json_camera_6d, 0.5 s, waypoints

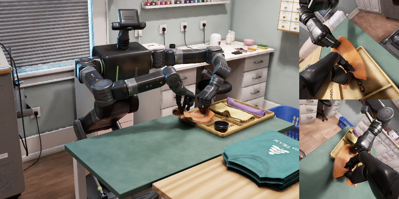R 162 52 1765, -2 94 34, 78 -20 59, 3, tips 14 36 124, 25 52 125, 7 55 125, -11 43 56, -22 42 51. L 272 57 1863, -1 94 34, 78 -21 59, 0, tips 15 -35 124, 24 -49 125, 6 -50 125, -10 -43 56, -22 -42 51. Base. Camera 738, 1 -94 -34
{"right": {"position": [0.162, 0.052, 1.765], "rotation": [-0.627, -0.279, 0.728, 0.779, -0.203, 0.593], "gripper": 0.003, "thumb": [0.014, 0.036, 0.124], "index": [0.025, 0.052, 0.125], "middle": [0.007, 0.055, 0.125], "ring": [-0.011, 0.043, 0.056], "little": [-0.022, 0.042, 0.051]}, "left": {"position": [0.272, 0.057, 1.863], "rotation": [-0.626, -0.274, 0.730, 0.780, -0.206, 0.591], "gripper": 0.000, "thumb": [0.015, -0.035, 0.124], "index": [0.024, -0.049, 0.125], "middle": [0.006, -0.050, 0.125], "ring": [-0.010, -0.043, 0.056], "little": [-0.022, -0.042, 0.051]}, "base": [0.000, 0.000, 0.000]}

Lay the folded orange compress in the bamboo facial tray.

{"right": {"position": [0.181, 0.040, 1.778], "rotation": [-0.627, -0.277, 0.728, 0.779, -0.205, 0.593], "gripper": 0.001, "thumb": [0.021, 0.079, 0.100], "index": [0.019, 0.034, 0.115], "middle": [0.004, 0.033, 0.113], "ring": [-0.011, 0.043, 0.056], "little": [-0.022, 0.042, 0.051]}, "left": {"position": [0.278, 0.078, 1.875], "rotation": [-0.626, -0.273, 0.730, 0.779, -0.209, 0.591], "gripper": 0.000, "thumb": [0.021, -0.078, 0.100], "index": [0.016, -0.027, 0.114], "middle": [0.004, -0.029, 0.112], "ring": [-0.010, -0.043, 0.056], "little": [-0.022, -0.041, 0.051]}, "base": [0.000, 0.000, 0.000]}
